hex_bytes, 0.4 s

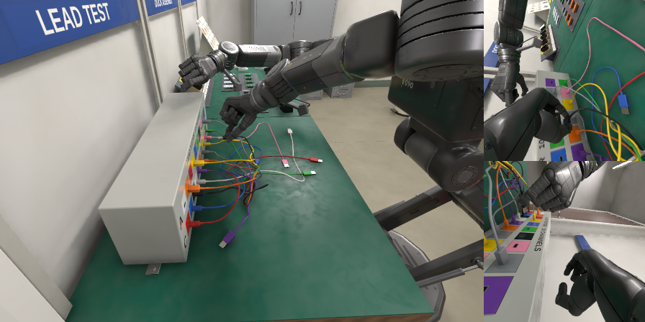R -185 238 715, -83 42 -37, 21 -37 -90, 6, tips 17 32 106, 18 62 108, 6 43 74, -10 40 66, -21 39 59. L -41 331 611, -56 81 -18, 32 1 -95, 3, tips 14 -34 124, 17 -58 126, 7 -45 63, -10 -43 56, -22 -42 51. Base. Camera 431, -1 56 83, 100 2 0

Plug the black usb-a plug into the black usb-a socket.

800800800800800800EFB80080080080080080080080080080080080080080080071170B8E29CD82294BFFF7F48588337E97A58408008008008057F27F2800800800800800800
